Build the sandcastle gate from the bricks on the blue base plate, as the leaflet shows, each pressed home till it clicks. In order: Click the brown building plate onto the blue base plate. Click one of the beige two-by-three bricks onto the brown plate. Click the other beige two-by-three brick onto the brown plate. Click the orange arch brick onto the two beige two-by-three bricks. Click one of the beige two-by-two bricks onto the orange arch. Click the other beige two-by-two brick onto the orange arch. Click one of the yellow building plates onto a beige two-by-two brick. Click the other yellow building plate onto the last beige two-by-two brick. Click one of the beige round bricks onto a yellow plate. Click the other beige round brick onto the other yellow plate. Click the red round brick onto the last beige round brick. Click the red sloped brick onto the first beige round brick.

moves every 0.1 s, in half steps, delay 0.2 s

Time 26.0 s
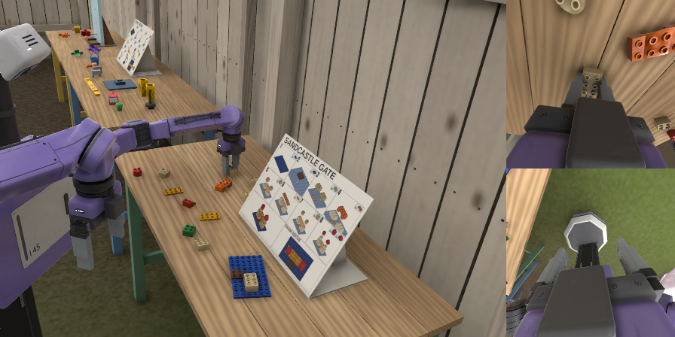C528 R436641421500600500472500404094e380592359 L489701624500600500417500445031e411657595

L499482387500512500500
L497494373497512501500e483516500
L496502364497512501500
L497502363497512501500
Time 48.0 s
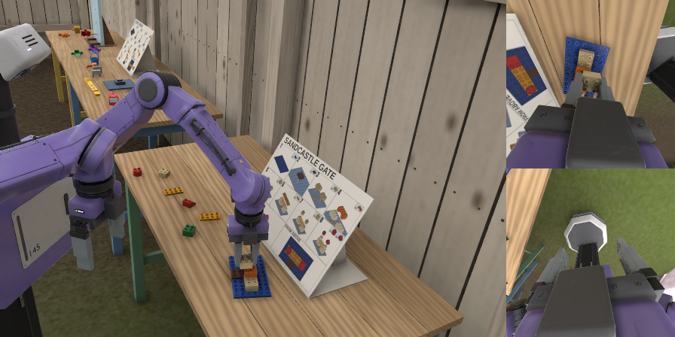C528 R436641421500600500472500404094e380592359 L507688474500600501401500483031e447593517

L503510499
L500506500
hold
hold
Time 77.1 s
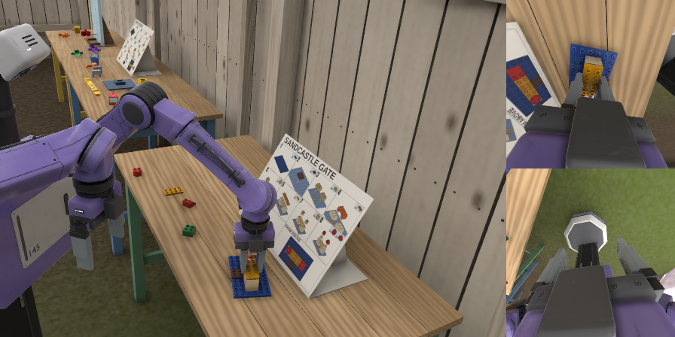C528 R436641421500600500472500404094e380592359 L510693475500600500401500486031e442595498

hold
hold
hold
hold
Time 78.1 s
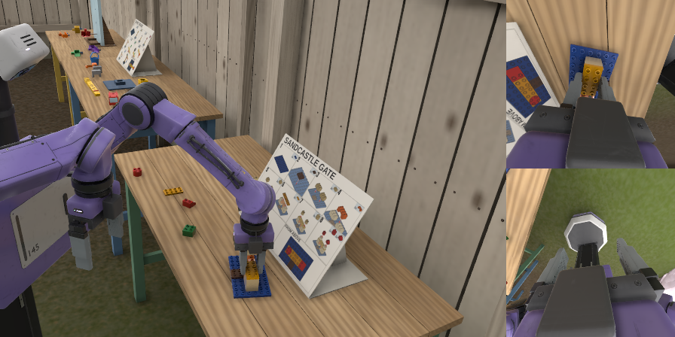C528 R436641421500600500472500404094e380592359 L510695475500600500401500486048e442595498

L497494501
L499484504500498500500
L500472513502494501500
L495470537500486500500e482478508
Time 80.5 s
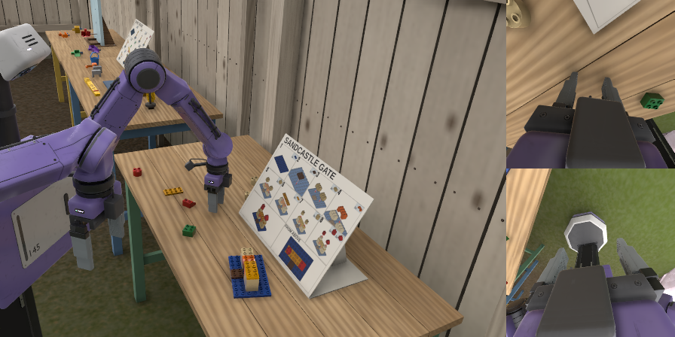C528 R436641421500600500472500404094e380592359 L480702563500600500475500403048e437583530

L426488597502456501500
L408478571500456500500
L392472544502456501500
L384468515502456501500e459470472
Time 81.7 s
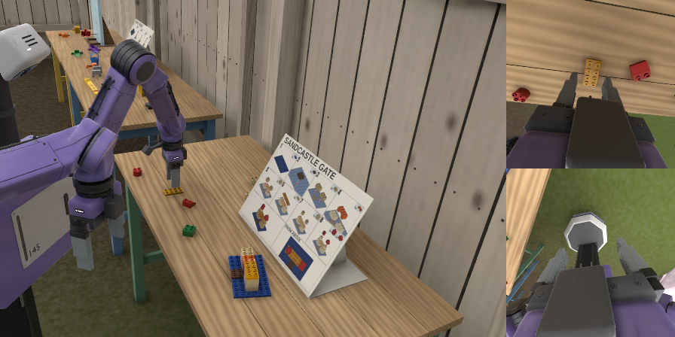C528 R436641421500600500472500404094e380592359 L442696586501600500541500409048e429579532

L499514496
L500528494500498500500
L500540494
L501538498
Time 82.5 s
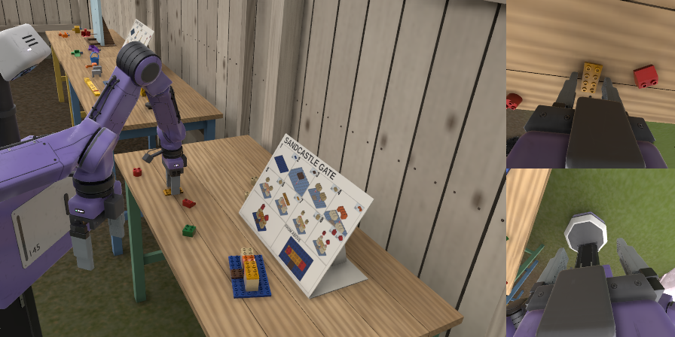C528 R436641421500600500472500404094e380592359 L442704586500600500542500409048e431581538

hold
L500500500500500500460
L500500500500500500460
L500500500500500500460
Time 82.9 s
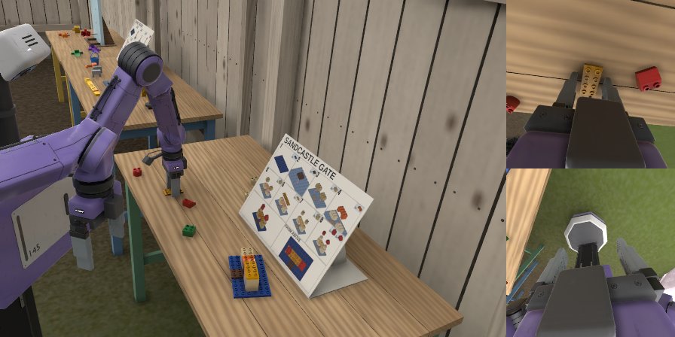C528 R436641421500600500472500404094e380592359 L442705585500600500542500409046e432582538

L500500500500500500490
L500500500500500500490
L500500500500500500490
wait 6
L504480499500508500500
L516462497500516500500
L541454494500528500500
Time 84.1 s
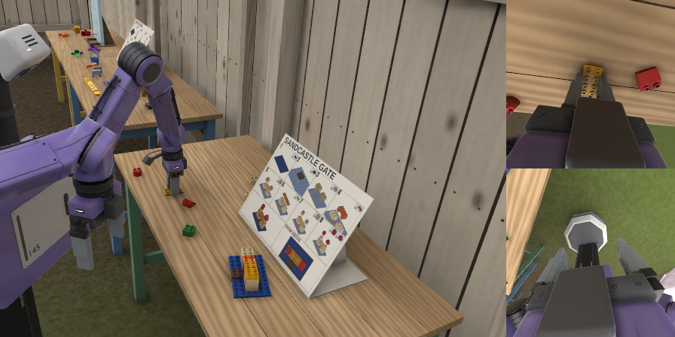C528 R436641421500600500472500404094e380592359 L442705585500600500542500409031e432582538

L567464486500536500500
L590482475500542500500
L599496464500546500500
L595500445500546500500
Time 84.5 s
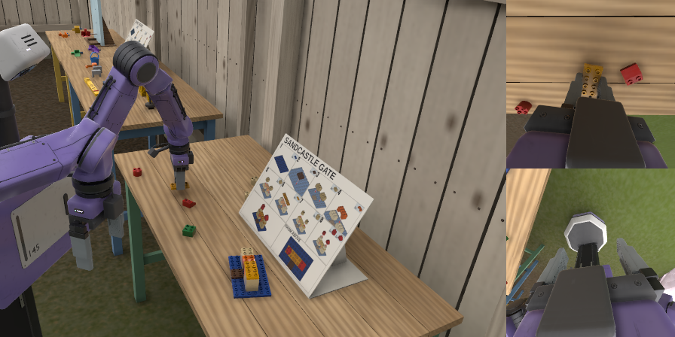C528 R436641421500600500472500404094e380592359 L450698584500600500526500403031e430580533

L585498431500548500500e515506465
L571494417500546500500e505500457
L561488409498548499500e494496453
L548486403498546499500
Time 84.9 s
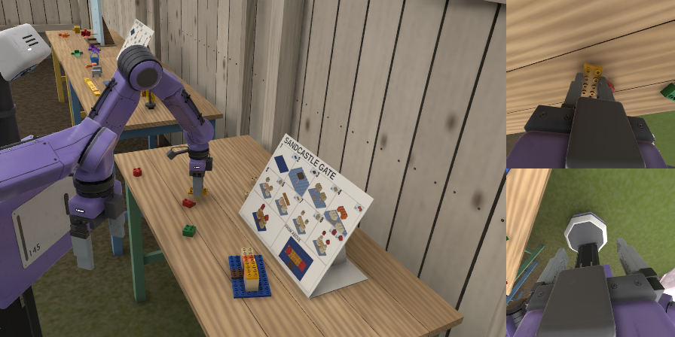C528 R436641421500600500472500404094e380592359 L466698574500600501497501400031e433581528

L542482398498548499500
L536480396498548499500
L534478395498548499500
L534482395498546499500
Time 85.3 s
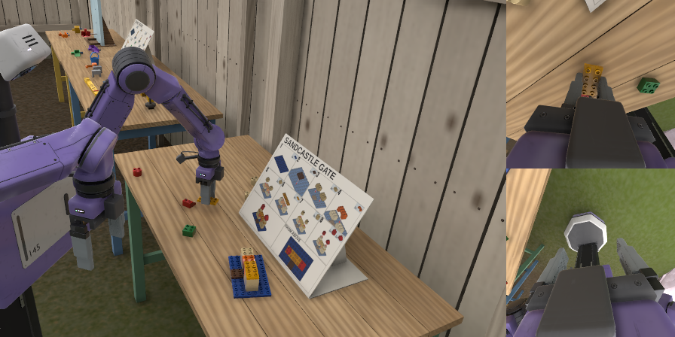C528 R436641421500600500472500404094e380592359 L476695555500600501465500406031e430580517

L536484396498546499500
L543490399498546499500e493504466
L551494402498546499500
L558496406498548499500
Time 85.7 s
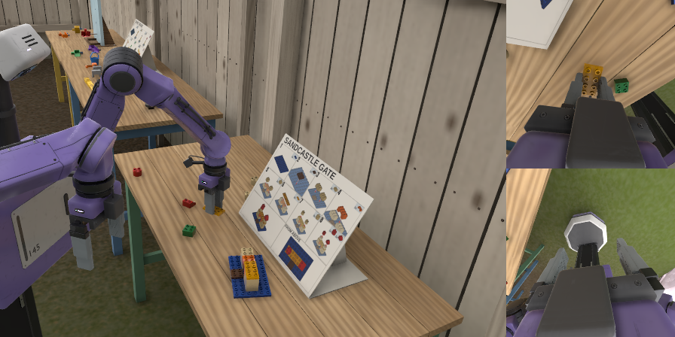C528 R436641421500600500472500404094e380592359 L483692536500600500440500420031e427580510

L562496408498548499500
L562492408498548499500
L558488406500546500500
L554484405500546500500
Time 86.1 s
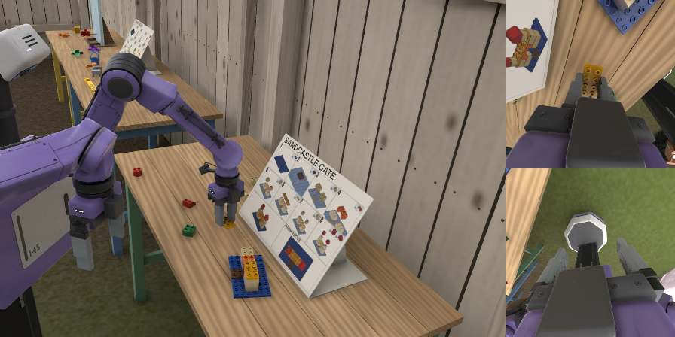C528 R436641421500600500472500404094e380592359 L493691519500600500419500441031e430582506

L550482403500546500500e518518475
L548482403498546499500e517520476
L544484408498544499500
L535496421498538499500
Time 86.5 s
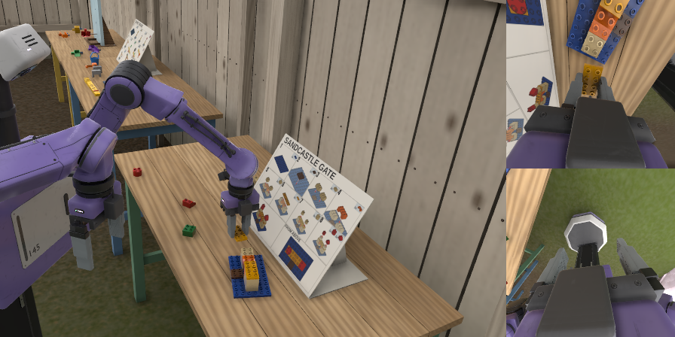C528 R436641421500600500472500404094e380592359 L501688505499600500407500463031e433585503

L526504441498528499500
L514512467498516499500
L507512486
L503510499
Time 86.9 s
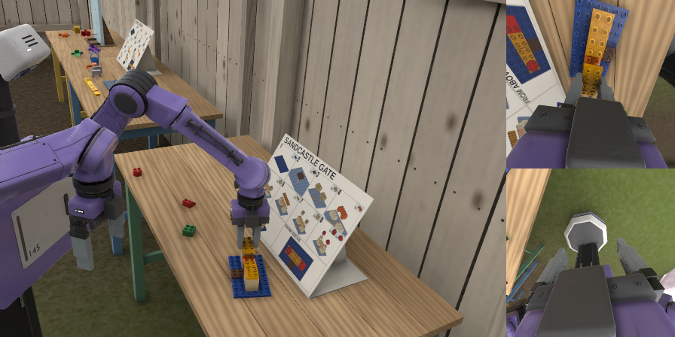C528 R436641421500600500472500404094e380592359 L508688491499600500401499486031e437589500

L500508500
hold
hold
hold
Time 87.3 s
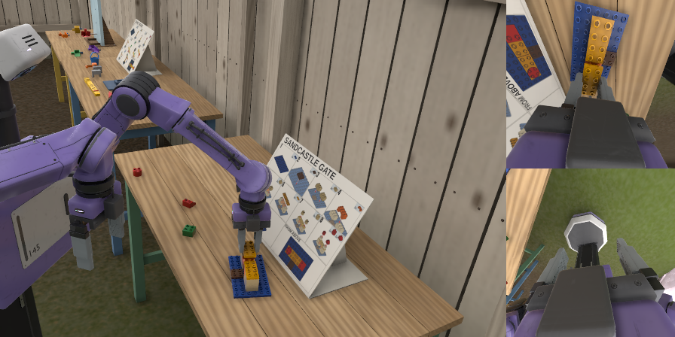C528 R436641421500600500472500404094e380592359 L508690490500600499401500486031e438590500

L499506504
L499514504
L499516504
L499514502
L500506500
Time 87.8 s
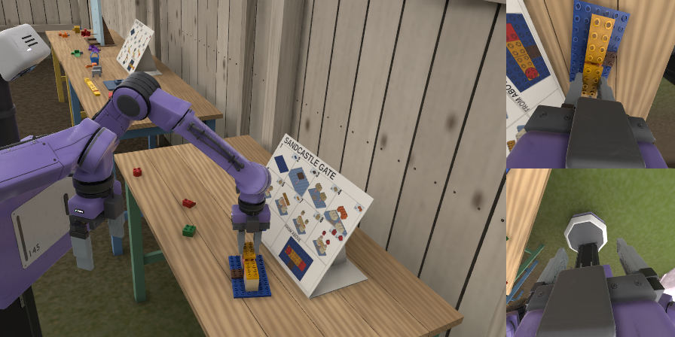C528 R436641421500600500472500404094e380592359 L508691491500600499401500486031e438590500

L501504498
hold
hold
L500502500
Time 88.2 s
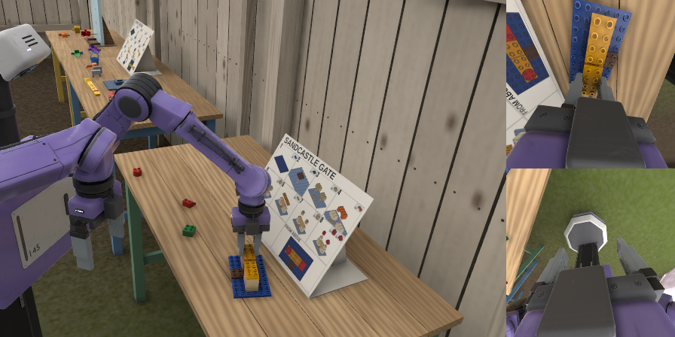C528 R436641421500600500472500404094e380592359 L508692491500600499401500486031e439591500

L500504500
L500510500
L500516500
L500522500
L500530500
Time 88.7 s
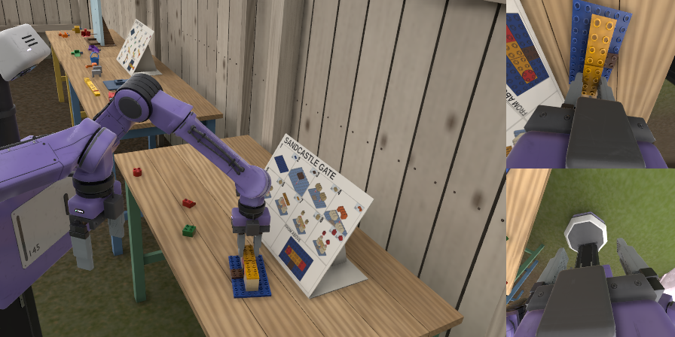C528 R436641421500600500472500404094e380592359 L508693491500600499401500486031e439591500

hold
L500528500
hold
hold
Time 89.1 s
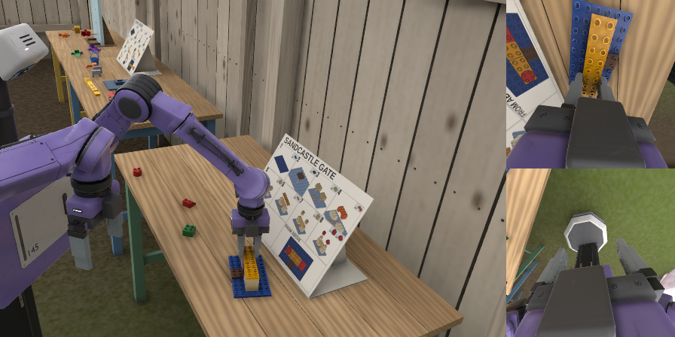C528 R436641421500600500472500404094e380592359 L508694491501600499401501486031e440591500

L500512500
L500502500501500503517
L500500500
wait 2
L497494501
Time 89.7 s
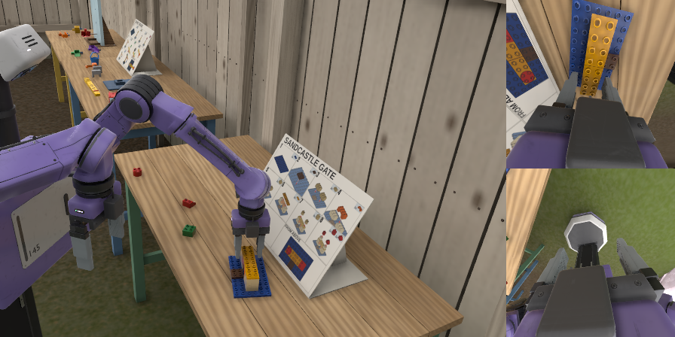C528 R436641421500600500472500404094e380592359 L508694490500600500401500486048e439592499

L498482506
L497470514
L489470541e481478517
L483480570500502500500e483474528
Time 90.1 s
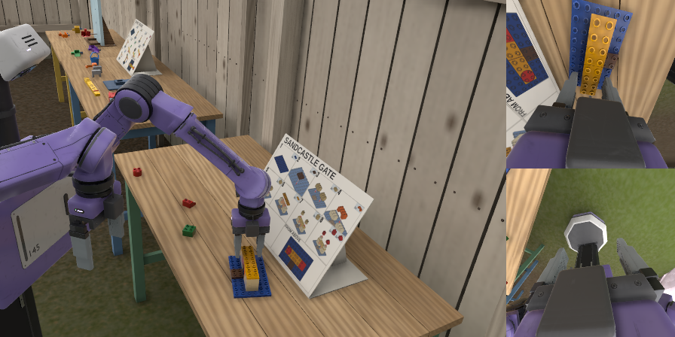C528 R436641421500600500472500404094e380592359 L508693491500600500401500486048e439591500

L476492602e487472542
L472500622e490472556
L473500633500502500500e490476562
L474498635e491480565
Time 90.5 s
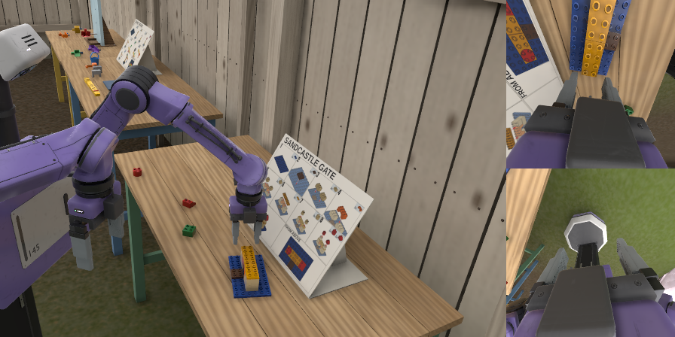C528 R436641421500600500472500404094e380592359 L505689504500600500401500487048e436585507

L472494635e489482564
L470492634502502501500
L468490633
L468492633
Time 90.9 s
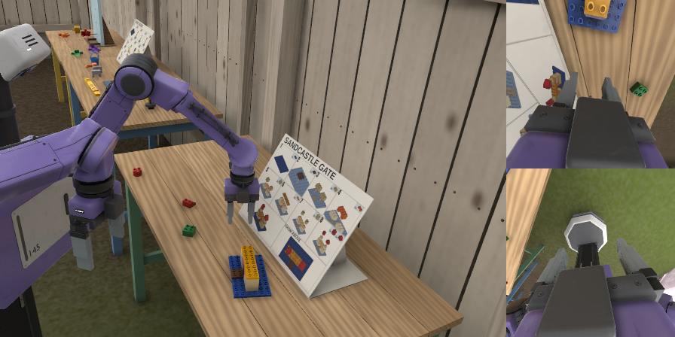C528 R436641421500600500472500404094e380592359 L500688528500600499401500488048e434582519

L472494635502502501500
L483500634
L504506634e518518566
L527516629503502499500e535534566
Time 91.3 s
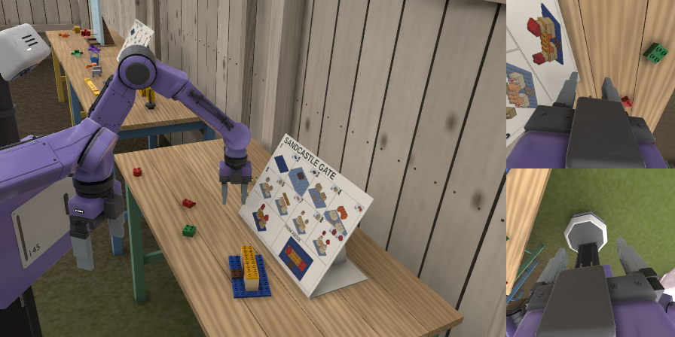C528 R436641421500600500472500404094e380592359 L495687548500600499401500489048e432581529

L553526617e553552564
L567534601e561564561
L567538573e557564547
L552540549500502500500e547556534
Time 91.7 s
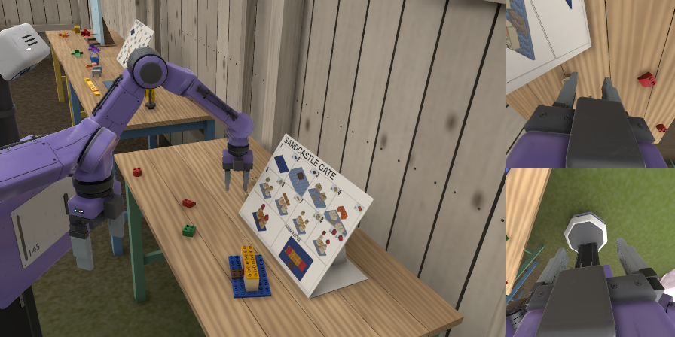C528 R436641421500600500472500404094e380592359 L499690573500600500400500491048e440589544

L532528522
L516512510501500498500
hold
L501498498
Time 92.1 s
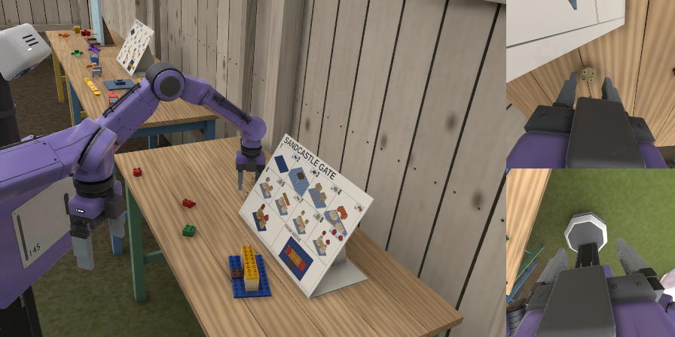C528 R436641421500600500472500404094e380592359 L507696582499600500400499491048e446596549

hold
L501502498
L501512498
L499524496
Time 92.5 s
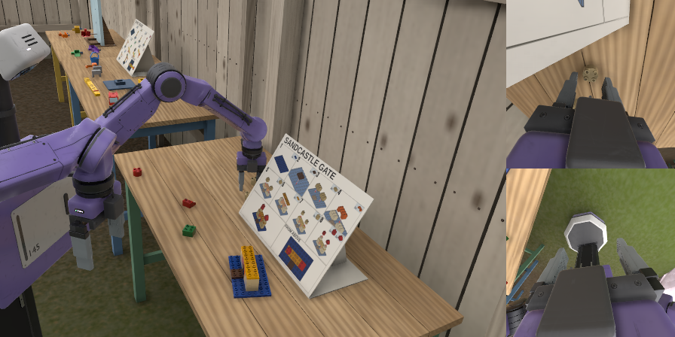C528 R436641421500600500472500404094e380592359 L508696582500600500400500491048e446596549

L499532496
L501532498
L500526500
L500518500
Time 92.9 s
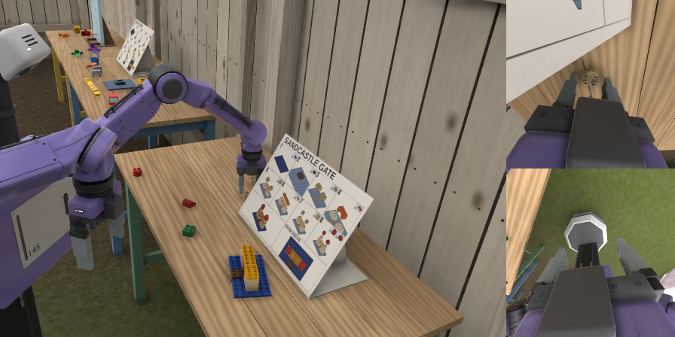C528 R436641421500600500472500404094e380592359 L508700581500600500400500491048e447598549

L501510498
hold
hold
L500500500500502500460
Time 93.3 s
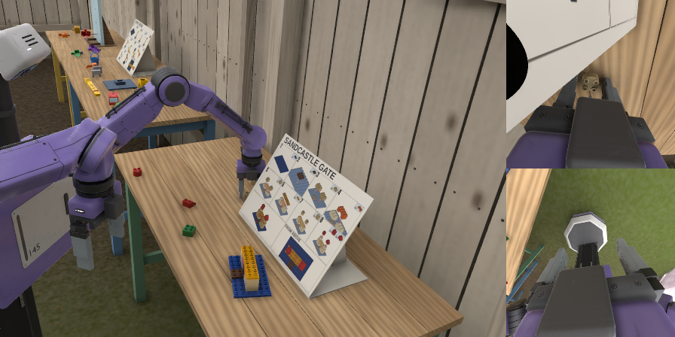C528 R436641421500600500472500404094e380592359 L508704581500600500400500491048e448599549

L500500500500502500460
L500498500500500500460
L500498500500500500490
L500498500500500500490
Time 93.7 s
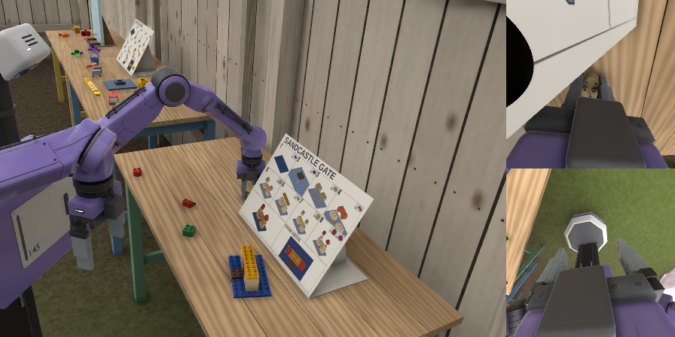C528 R436641421500600500472500404094e380592359 L508704581500600500400500492030e448599549

L498500499500500500490
hold
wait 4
L494476498500508500500
L486454493500516500500
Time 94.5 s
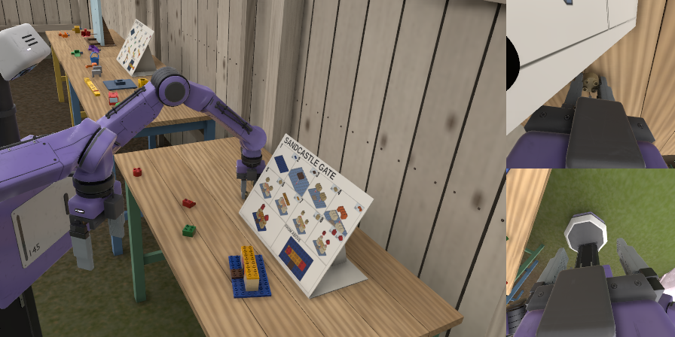C528 R436641421500600500472500404094e380592359 L508704581500600500400500491030e448599549

L462438475500528500500
L439442456500534500500
L425458430500540500500
L429476408499542502500
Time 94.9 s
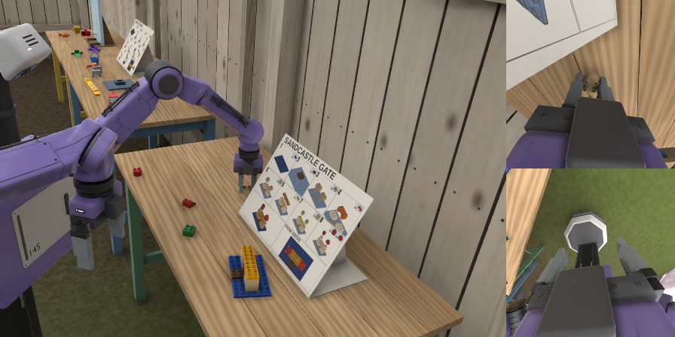C528 R436641421500600500472500404094e380592359 L503695578501600500400501505030e441591548

L451490388499544502500e458458453
L480496375499546502500
L507498370499546502500
L522498370499546502500
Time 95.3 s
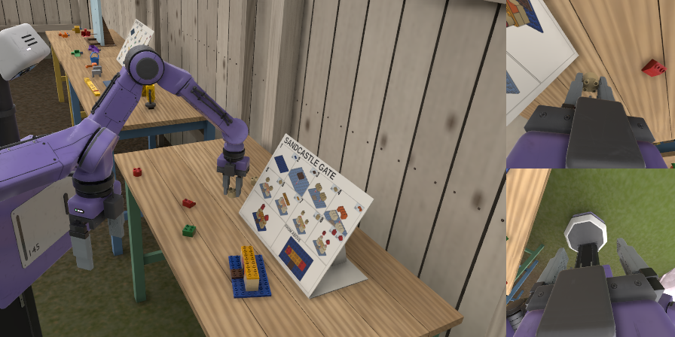C528 R436641421500600500472500404094e380592359 L493692560501600500405500531030e432582540

L530494371500546500500
L532490371498546499500
L528486370498546499500
L525484368498546499500e511504457
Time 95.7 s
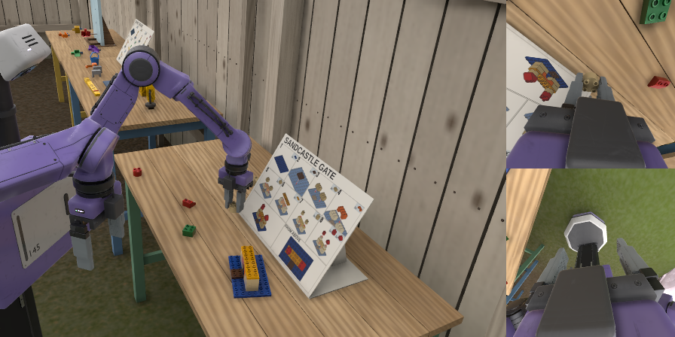C528 R436641421500600500472500404094e380592359 L497691540500600501416500554030e433582535

L520480369500546500500e511504453
L520478369500546500500e511506453
L518478370498546499500e513510458
L520480371498546499500e518514457
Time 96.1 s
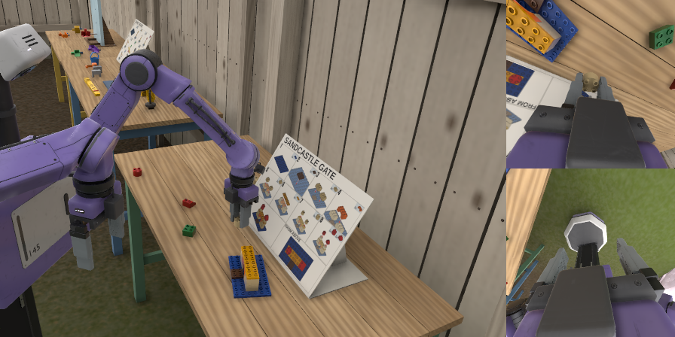C528 R436641421500600500472500404094e380592359 L502688514500600501437499578030e435582525

L521484372497546501500e522520457
L526486371500544500500
L527492374498544499500
L527498380498542499500
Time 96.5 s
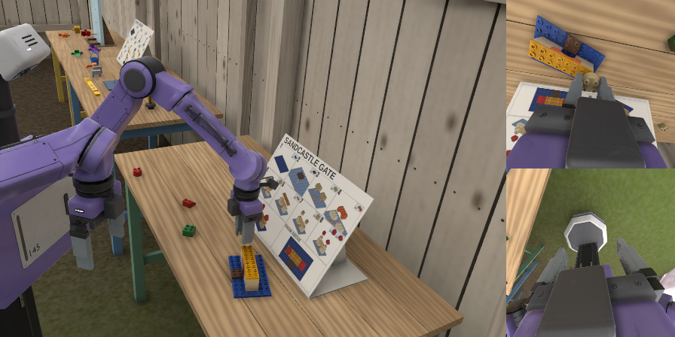C528 R436641421500600500472500404094e380592359 L505685494500600501458499591030e437584519

L523508402498536499500
L518518428498528499500
L512520462
L506516485
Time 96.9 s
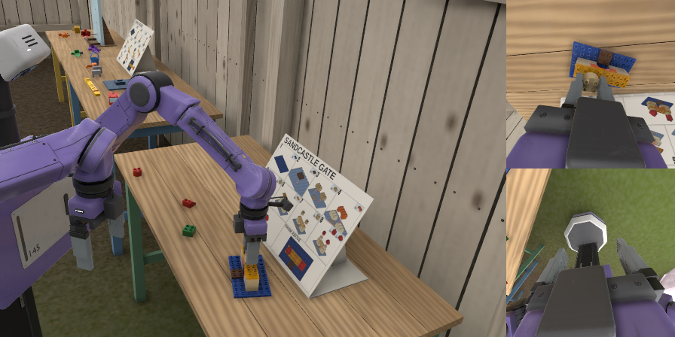C528 R436641421500600500472500404094e380592359 L510685473500600501483499599030e445592509

L503510499500502500500
L499506502
L500504500500500500500
hold
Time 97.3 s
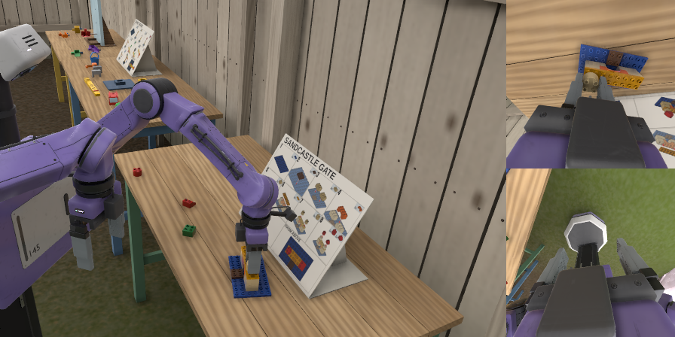C528 R436641421500600500472500404094e380592359 L510688471500600500487500599030e446594508

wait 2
L501502503
L501506503
L501508503
L501508503
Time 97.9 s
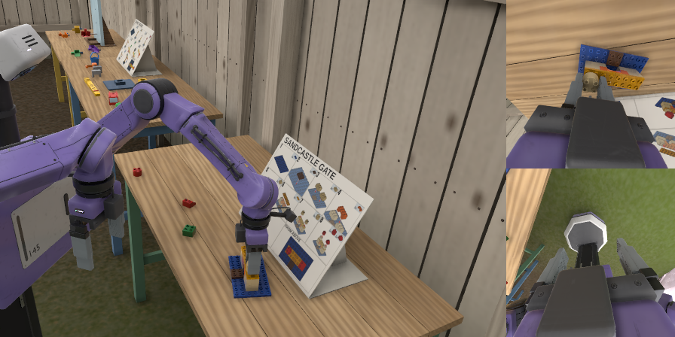C528 R436641421500600500472500404094e380592359 L510688471500600500486500599030e446594508

L499506502
L499506502
L500504500
L500504500
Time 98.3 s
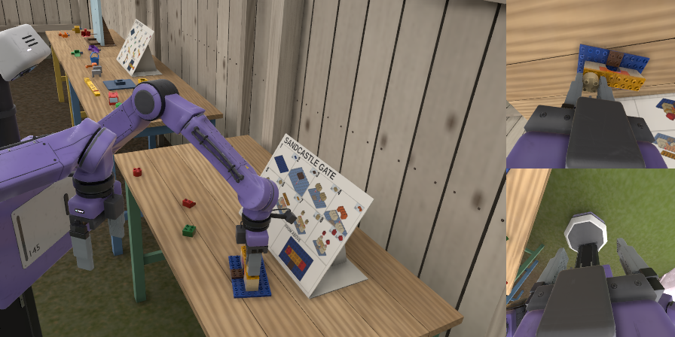C528 R436641421500600500472500404094e380592359 L511689471500600500486500599030e447595508

L500508500
L500512500
L500516500
L500520500
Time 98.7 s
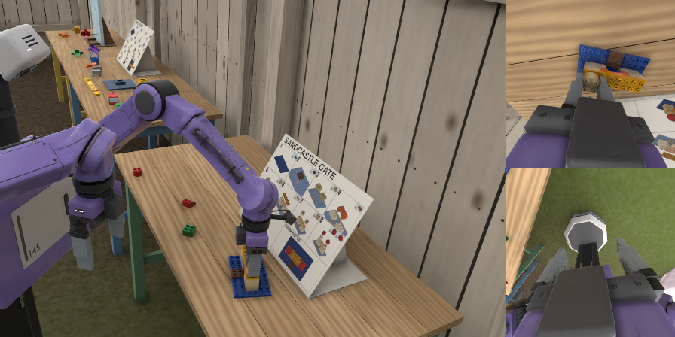C528 R436641421500600500472500404094e380592359 L511690471500600500486500599030e447595508

L500520500
hold
hold
L500508500
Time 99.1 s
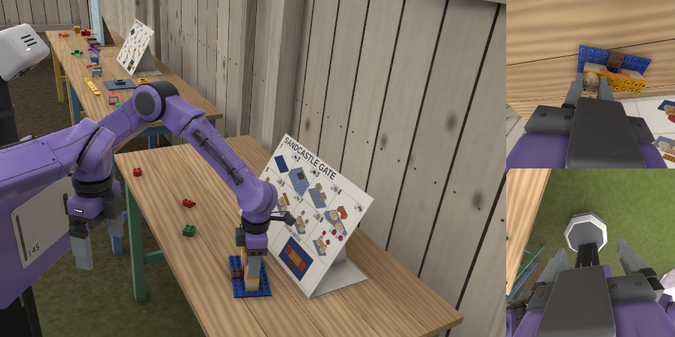C528 R436641421500600500472500404094e380592359 L511691471501600500486500599030e447595508

L500502500499500502518
L500500500
hold
hold
L497494501
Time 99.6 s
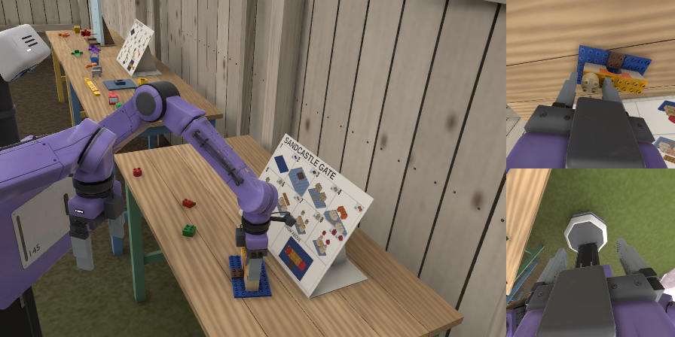C528 R436641421500600500472500404094e380592359 L511691471500600500486500599048e447595508

L499478502
L500462506500498500500
L499462525500490500500
L494478551500480500500e480474518
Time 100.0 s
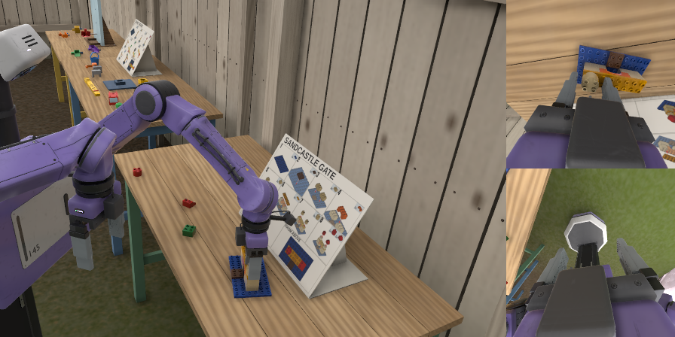C528 R436641421500600500472500404094e380592359 L511689471500600500486500599048e446594509

L490500586502468501500
L487512610502460501500
L484522624500454500500
L479526627500452500500
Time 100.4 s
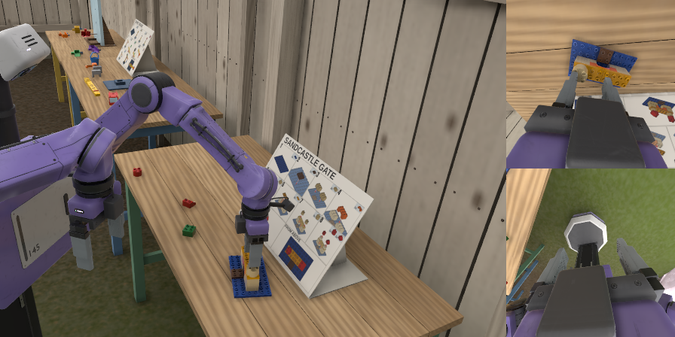C528 R436641421500600500472500404094e380592359 L510686481500600500473500596048e443589514

L475530625500452500500
L472532624502452501500
L466532622502454501500e483486534
L460532622502454501500e482488532
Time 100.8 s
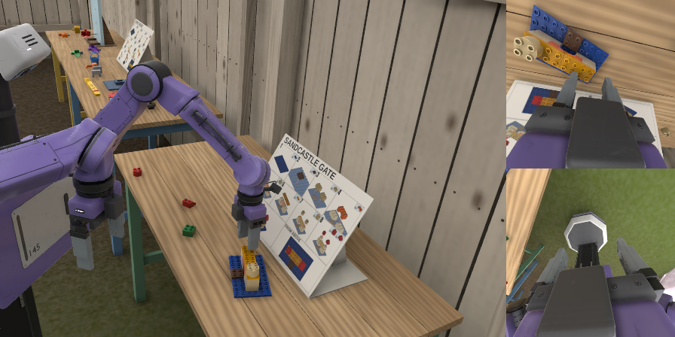C528 R436641421500600500472500404094e380592359 L506690503500600500446501584048e440586523

L456528620500454500500e481488534
L452524619500452500500
L452520621500452500500
L452516621502452501500
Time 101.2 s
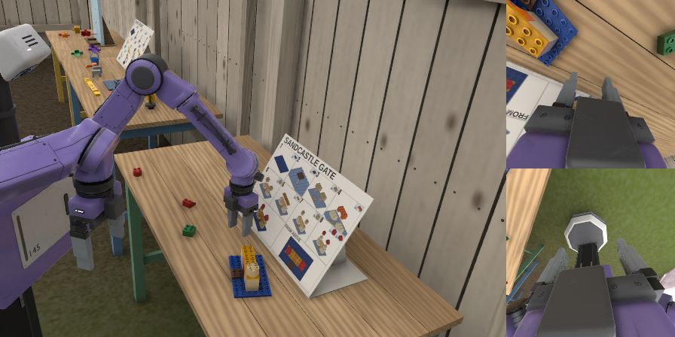C528 R436641421500600500472500404094e380592359 L500696522500600500427500568048e438584527

L455510622502452501500
L461504624502452501500
L472498628502454501500
L484494631502454501500e499508538
